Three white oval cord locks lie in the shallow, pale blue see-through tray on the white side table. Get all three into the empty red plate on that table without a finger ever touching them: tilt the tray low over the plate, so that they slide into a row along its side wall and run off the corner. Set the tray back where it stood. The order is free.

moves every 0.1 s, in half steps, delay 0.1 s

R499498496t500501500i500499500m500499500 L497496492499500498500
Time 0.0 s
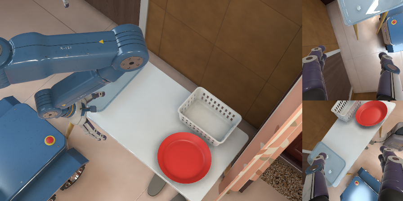C563 R480838402562576521501526403126t500425646i512574647m488574647e496737400 L455837529528595489416519449126t500575645i512426647m488426647e396718498

R498502497497496500500t500512500i500488500m500488500 L504494488498502497500
R498504497495490496500
R497504500489484495500t500510499i500490499m500490499
R497508502485476493500t500507499i500490499m500490499
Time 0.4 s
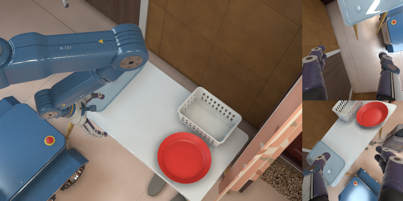C563 R479838402562576522506523403109t500436646i512562647m488562647e496738400 L456837528529595488416519449126t500575645i512426647m488426647e396718498

R495508503481472491500t500506500i500489500m500489500
R493510505480470489500t500506500i500488500m500488500
R493510505480470489500t500506500i500488500m500488500
R492512506480468489500t500507500i500488500m500488500
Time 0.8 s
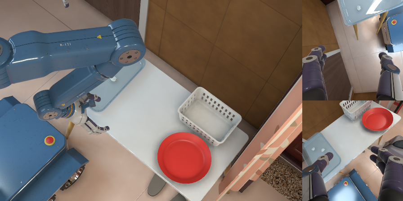C563 R479840404562575524526509404089t500444646i512550647m488550647e494740406 L456837529529595488416519449126t500575645i512426647m488426647e396718498

R490512507480468489500t500508500i500488500m500488500
R490510507480468489500t500509500i500488500m500488500
R490510507480468489500t500509500i500488500m500488500
R489512508481470491500t500509500i500490500m500490500
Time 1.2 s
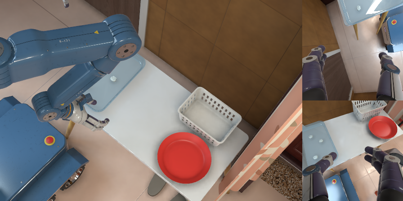C563 R477842406562574527548492413066t500453646i512536647m488536647e490744412 L456837529529595488416519449126t500575645i512426647m488426647e396718498

R487512509483470490500t500509500i500495500m500495500
R485512510482468488500t500511500i500496500m500496500
R484512509482468488500t500512500
R482512510483468490500t500503499i500495499m500495499
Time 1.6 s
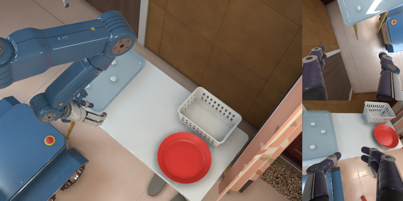C563 R475845409561573532565477428046t500465646i512528647m488528647e487748418 L456837529529595488416519449126t500575645i512426647m488426647e396718498

R481512511483468490500t500512497i500489497m500489497
R481512511482468488500t500505499i500497499m500497499
R481512511484468487500t500512498i500494499m500494499
R478512513484468487500t500498502i500506502m500506502
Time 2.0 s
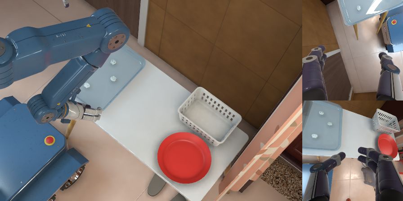C563 R471848411559572536577463448030t500475644i512521645m488521645e482752424 L456837529529595488416519449126t500575645i512426647m488426647e396718498

R475512513485468489500
R475514513485468489500
R475514513486468488500
R473512514485468486500t500499500
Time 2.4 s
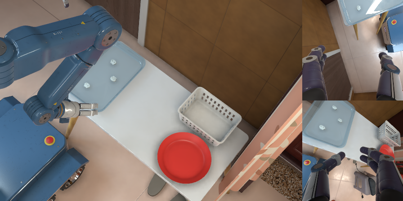C563 R467851415556572541583452472036t500473646i512526647m488526647e476756429 L456837529529595488416519449126t500575645i512426647m488426647e396718498

R470512513485468486500
R469512515486468488500
R468512513486468488500
R468512513488466486500
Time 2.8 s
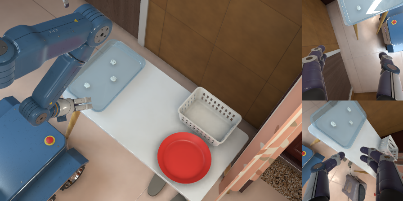C563 R461853419553571547581442497037t500472646i512526647m488526647e469761434 L456837529529595488416519449126t500575645i512426647m488426647e396718498

R466514514488466486500
R464514515488468486500
R466516514489468484500
R467520516489468484500
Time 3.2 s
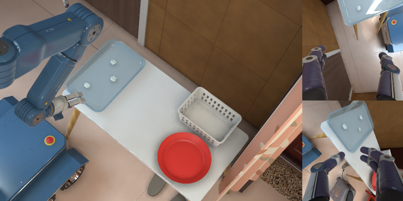C563 R454856422548571552573435521037t500472646i512526647m488526647e463764437 L456837529529595488416519449126t500575645i512426647m488426647e396718498

R475528520489468484500
R483538521487468482500
R494546523486470483500
R506550525486474483500
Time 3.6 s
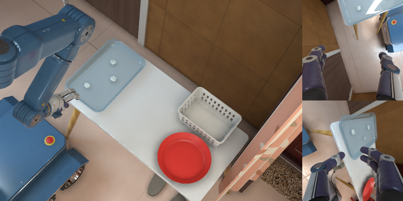C563 R450863427545569557556429542037t500472646i512526647m488526647e457769439 L456837529529595488416519449126t500575645i512426647m488426647e396718498

R512546524489480484500
R511532516492486489500
R506518508494492495500
hold
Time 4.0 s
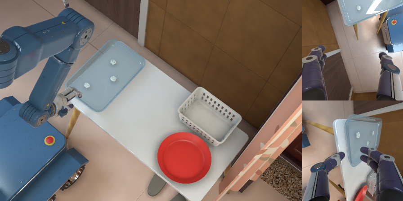C563 R452871432544569557543428555037t500472646i512527647m488526647e456771438 L456837529529595488416519449126t500575645i512426647m488426647e396718498

hold
hold
hold
hold
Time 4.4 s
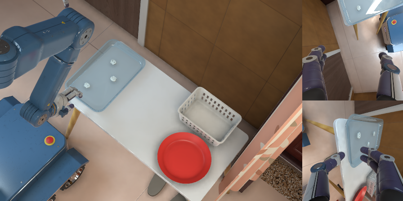C563 R452872432544570557542428555037t500472646i512527647m488526647e456771438 L456837529529595488416519449126t500575645i512426647m488426647e396718498

R498500497
R497500495
hold
hold
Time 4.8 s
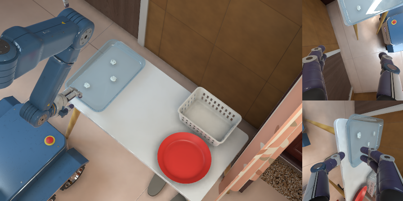C563 R452872432544570557543428555037t500472646i512527647m488526647e456771438 L456837529529595488416519449126t500575645i512426647m488426647e396718498

R499500498t500502500i500498500m500498500
R502506503t500506500i500495500m500495500
R507514507i500495500m500495500
R511526512500498500500t500506500i500495500m500495500
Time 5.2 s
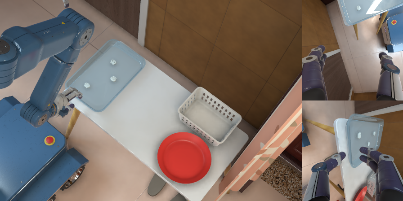C563 R452873432544570557543428555031t500476646i512524647m488524647e456771438 L456837529529595488416519449126t500575645i512426647m488426647e396718498

R514534517t500506500i500495500m500495500
R515534519t500506500i500495500m500495500
R514528517t500506500i500495500m500495500
R510520510t500506500i500495500m500495500
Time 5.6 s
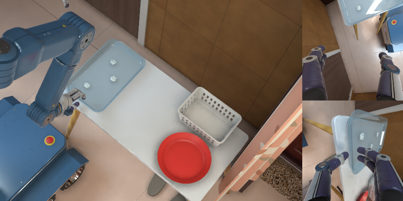C563 R456879436543570557542428556019t500483646i512518647m488518647e457773436 L456837529529595488416519449126t500575645i512426647m488426647e396718498

R506514508t500506500i500495500m500495500
R503510505t500506500i500494500m500494500
R502508503t500506500i500494500m500494500
R500506500t500499500i500494500m500494500
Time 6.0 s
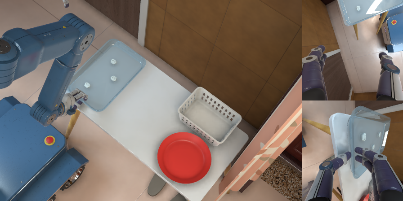C563 R457883438543570557542428556005t500490646i512512647m488512647e457774435 L456837529529595488416519449126t500575645i512426647m488426647e396718498

R500504500t500501499i500499499m500499499
R500504500t500510495i500491496m500491496
Rt500521489i500484492m500485492
Rt500527484i500478489m500479489
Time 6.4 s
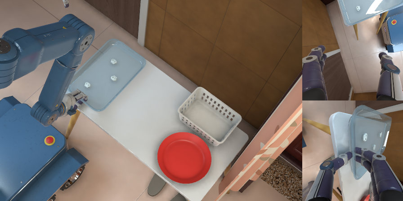C563 R457884438543570557542429556001t500492644i512510647m488510647e457775435 L456837529529595488416519449126t500575645i512426647m488426647e396718498

Rt500524485m500479489
R499492498503500498500t500523486
R498484497505500497500i500478489m500478489
R498472497507500495500
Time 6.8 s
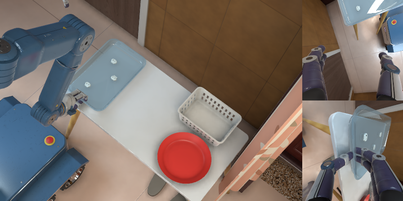C563 R457883438543569558542428555000t500495644i512510646m488510646e457775435 L456837529529595488416519449126t500575645i512426647m488426647e396718498

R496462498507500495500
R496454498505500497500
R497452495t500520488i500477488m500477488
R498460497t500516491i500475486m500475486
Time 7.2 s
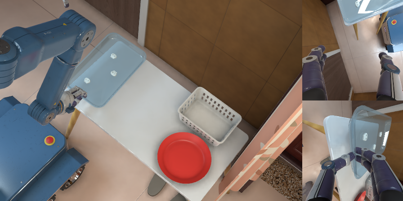C563 R457875438545567560540426553000t500499641i512511648m488511647e457772437 L456837529529595488416519449126t500575645i512426647m488426647e396718498

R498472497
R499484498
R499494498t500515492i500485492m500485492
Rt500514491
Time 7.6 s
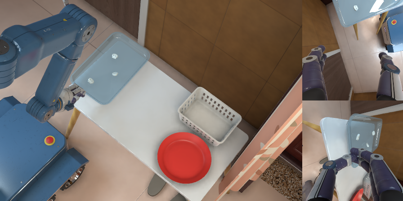C563 R457870438545566560540425553000t500503639i512502643m488503643e458768439 L456837529529595488416519449126t500575645i512426647m488426647e396718498

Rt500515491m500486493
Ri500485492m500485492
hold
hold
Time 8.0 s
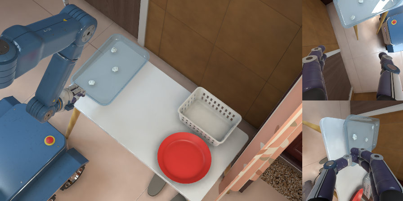C563 R457870438545566560540425553000t500504640i512503644m488503644e458768439 L456837529529595488416519449126t500575645i512426647m488426647e396718498

Ri500485492m500485492
Rt500509495i500489495m500489495
R500504497498498501500t500503497i500494497m500494497
R503512498497496502500t500487503i500508501m500508501
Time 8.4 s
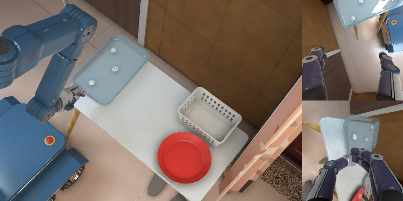C563 R457870438545566560540425553000t500503640i512504645m488504645e458768439 L456837529529595488416519449126t500575645i512426647m488426647e396718498

R504514499495496503500t500471504i500519502m500519502
R502512499495498503500t500473505i500520502m500520502
R502506499497498502500t500478503i500518502m500518502
hold
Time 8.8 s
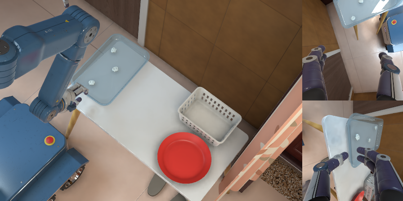C563 R458873438542569559540428556026t500478644i512521647m488521647e460768438 L456837529529595488416519449126t500575645i512426647m488426647e396718498

Ri500505500
R498500497m500502500
Rt500500501i500497500m500497500
R500504500t500504501i500494500m500494500
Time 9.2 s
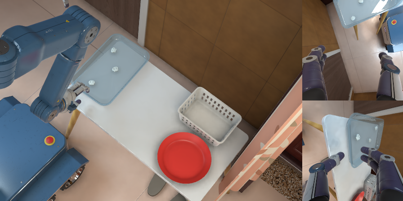C563 R458873438542569559540428557040t500471645i512527647m488528647e461767437 L456837529529595488416519449126t500575645i512426647m488426647e396718498

R503510505
R506520513t500505500i500494500m500494500
R510528518t500506500i500494500m500494500
R513530518t500506500i500494500m500494500
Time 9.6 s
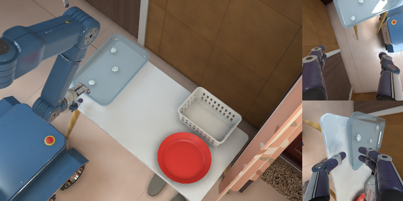C563 R459876440542569559540428556028t500476646i512521647m488521647e460768437 L456837529529595488416519449126t500575645i512426647m488426647e396718498

R511528516t500505500i500494500m500494500
R509522513t500506500i500494500m500494500
R507516510t500505500i500494500m500494500
R503510505t500505500i500494500m500493500
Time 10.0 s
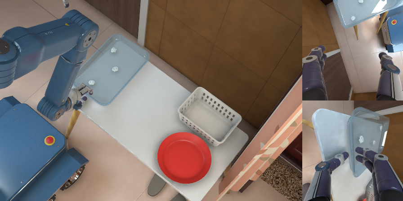C563 R462882443542569559540428556014t500483646i512514647m488514647e459770436 L456837529529595488416519449126t500575645i512426647m488426647e396718498

R501508502t500505500i500494500m500493500
R501506502t500505500i500494500m500493500
R500504500t500505500i500494499m500495499
R499504498t500506498i500493497m500493497
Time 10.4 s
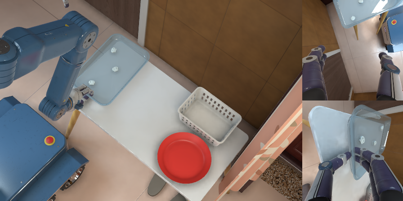C563 R463884444542569559540428556003t500489646i512508648m488508648e459771436 L456837529529595488416519449126t500575645i512426647m488426647e396718498

Rt500515492i500486493m500485492
Rt500524485i500478487m500477487
Rt500524485i500477487m500477487
R499498498t500524486i500477487m500476487
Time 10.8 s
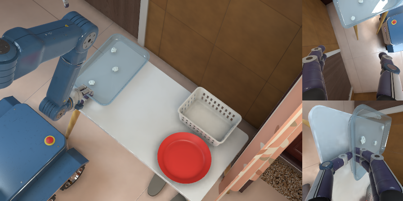C563 R463884444542569559540428557000t500492644i512507647m488507647e459772435 L456837529529595488416519449126t500575645i512426647m488426647e396718498

R499492498502500499500t500523487
R498482497505500497500
R496472498508500494500
R496466498
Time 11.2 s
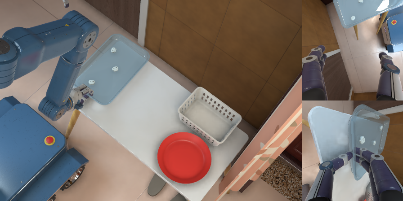C563 R463882444542568560540427556000t500492644i512507647m488507647e459771436 L456837529529595488416519449126t500575645i512426647m488426647e396718498

R498464497
R498468497
R498476497
R499484498
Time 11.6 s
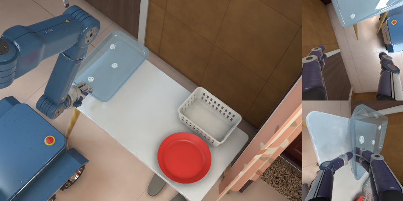C563 R462875444543567561539426554000t500492644i512507647m488507647e460767437 L456837529529595488416519449126t500575645i512426647m488426647e396718498

hold
R499498498503500498500
hold
hold
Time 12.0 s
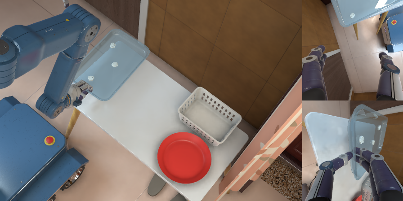C563 R463874444543566561538425554000t500492644i512507647m488507647e461766438 L456837529529595488416519449126t500575645i512426647m488426647e396718498

R500490486502504499500
R503480473502510499500t500522487i500476487m500475486
R507470458502516499500
R511462446502522499500
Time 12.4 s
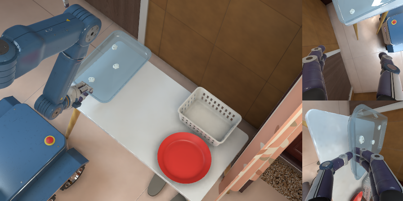C563 R463872441546566559541425552000t500492644i512507647m488507647e461766438 L456837529529595488416519449126t500575645i512426647m488426647e396718498

R515452431502526499500
R519448419503532498500
R519452409502536496500
R520460403500538497500
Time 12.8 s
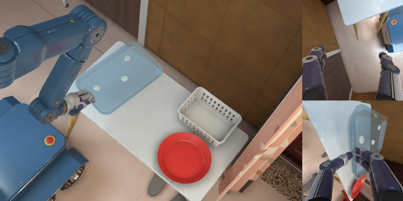C563 R467862426557566549550425542000t500492644i512507647m488507647e465764435 L456837529529595488416519449126t500575645i512426647m488426647e396718498

R520468403500538497500
R521476405502538496500
R520480403500540497500
R520486406499540498500
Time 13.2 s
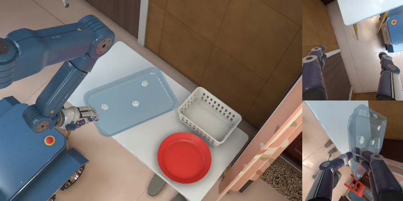C563 R472856406569565532559424527000t500492644i512507647m488507647e472766428 L456837529529595488416519449126t500575645i512426647m488426647e396718498

R519494411495538496500
R521502415491536497500
R519510423486536498500
R517518430483534497500t500522488m500475485
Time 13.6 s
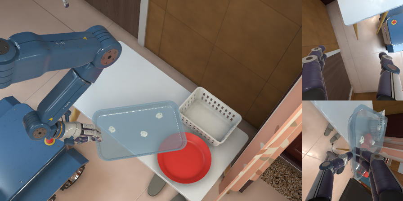C563 R476855387575566509565425514000t500492644i512507647m488507647e477767420 L456837529529595488416519449126t500575645i512426647m488426647e396718498

R514524436482532498500
R514524439480530499500
R511520449481524501500
R508516463487518502500
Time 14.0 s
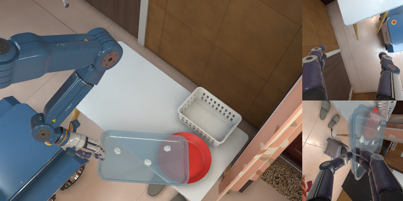C563 R480860373574565484567426509000t500492644i512507647m488507647e478768419 L456837529529595488416519449126t500575645i512426647m488426647e396718498

R506512474491514501500
R503506481493510500500
R501502487496506501500
hold
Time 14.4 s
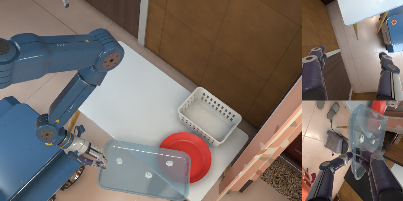C563 R481862368571565474569428508000t500492644i512507647m488507647e479767418 L456837529529595488416519449126t500575645i512426647m488426647e396718498

hold
hold
R499492498494500499500
R500486497490500502500t500521489i500476486m500474485
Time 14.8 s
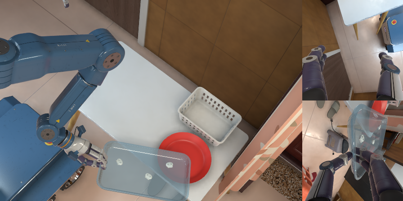C563 R481862368571565473569428507000t500492644i512507647m488507647e479767417 L456837529529595488416519449126t500575645i512426647m488426647e396718498

R502480496483502507500
R504476495478504510500
R508470497474504511500
R508466497470502513500
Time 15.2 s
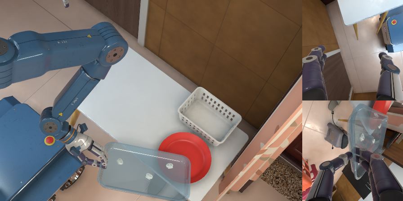C563 R482858367566566463574435515000t500492644i512507647m488507647e481761419 L456837529529595488416519449126t500575645i512426647m488426647e396718498

R509464499469504515500
R512464499468504517500
R516460499469504519500
R518456497470504521500
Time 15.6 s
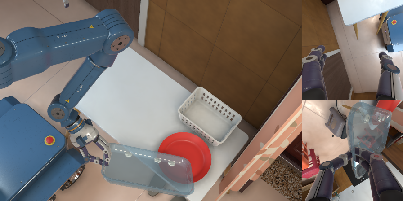C563 R484851367556564448582449527000t500491644i512506646m488507647e485749421 L456837529529595488416519449126t500575645i512426647m488426647e396718498

R520452498472504522500
R523450498474502523500i500479488m500473483
R528450498474500523500
R530450498473500524500
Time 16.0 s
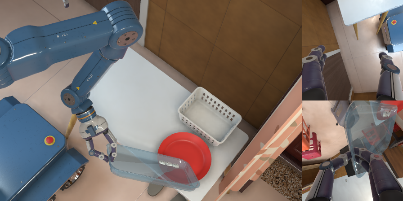C563 R488841367544562435590470532000t500491644i512505646m488507648e491733415 L456837529529595488416519449126t500575645i512426647m488426647e396718498

R533452499473500524500
R534454500473500524500
R534458500470500523500
R533464502469500519500t500522488i500481490
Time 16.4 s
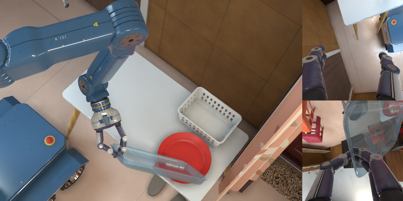C563 R495832368533556424593494536000t500491645i512504645m488507647e494721406 L456837529529595488416519449126t500575645i512426647m488426647e396718498

R531470503467498516500
R528474505466498514500
R526478506465496512500
R522484507465496510500
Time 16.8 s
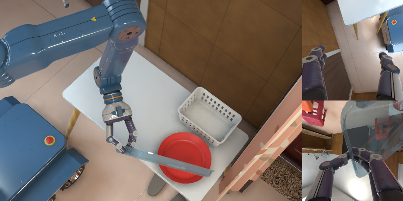C563 R502826369527541413592514535000t500491645i512503645m488507647e492721411 L456837529529595488416519449126t500575645i512426647m488426647e396718498

R519488506466496507500t500523487i500483491
R515492507468496503500
R511496505468496500500
R507498503469496497500
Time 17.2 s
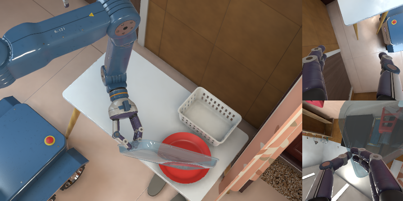C563 R506824371528521406590528533000t500490645i512502645m488506647e488729419 L456837529529595488416519449126t500575645i512426647m488426647e396718498

R503500500471496496500
R501502502472496495500i500485492
R500502503474494494500
R497502500475496496500
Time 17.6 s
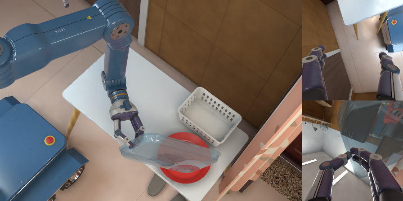C563 R507824373530500405590533529000t500490645i512502645m488506647e484741424 L456837529529595488416519449126t500575645i512426647m488426647e396718498

R499502498475496496500
R498502497475496493500
R498502497477496492500t500525486i500487493
R498502497478496493500
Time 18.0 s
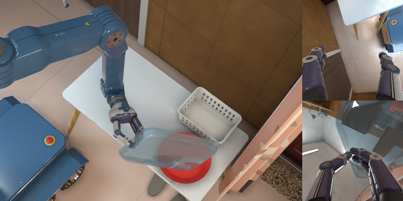C563 R507825373532482407591534525000t500490645i512502644m488506646e481752425 L456837529529595488416519449126t500575645i512426647m488426647e396718498

R498500497478496493500
R497500495481496494500
R497500495487498495500
R498500497491498497500
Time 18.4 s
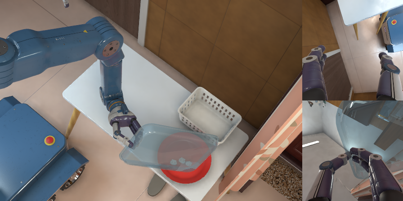C563 R507825373533468411591535522000t500490645i512502644m488505646e478762424 L456837529529595488416519449126t500575645i512426647m488426647e396718498

Rt500526485i500488494
hold
hold
hold
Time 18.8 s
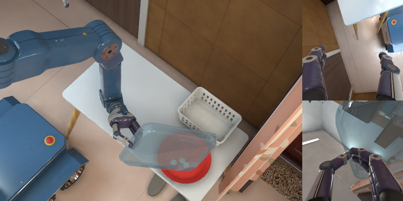C563 R507825373533465413591535521000t500490645i512502644m488505646e477765423 L456837529529595488416519449126t500575645i512426647m488426647e396718498

hold
R498496497
Ri500489495
R498496497499500498500
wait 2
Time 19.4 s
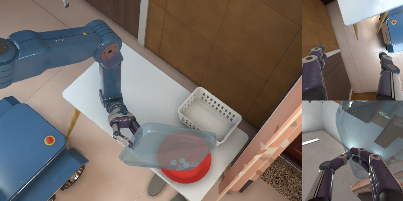C563 R507825373533465413591535521000t500490645i512502644m488505646e477764423 L456837529529595488416519449126t500575645i512426647m488426647e396718498

R497494495506500498500
R493490490513502498500
R489486488519502496500
R485482486527502496500
